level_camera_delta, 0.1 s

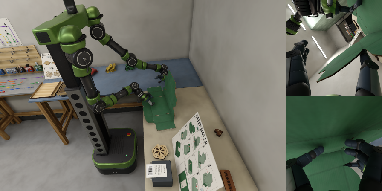R -6 979 1106, 58 73 36, -33 -19 93, 47, tips 0 -32 130, 12 32 131, -12 32 131. L 85 860 1192, -34 -18 -92, 61 70 -36, 126, tips 0 76 145, 12 -74 147, -12 -74 147. Base. Camera 992, -6 63 77, 100 10 0

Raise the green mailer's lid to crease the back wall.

R499512500502500502511t500489504i500500500m500500500 L473505503498510500500t500496502i500500500m500500500 B500500500
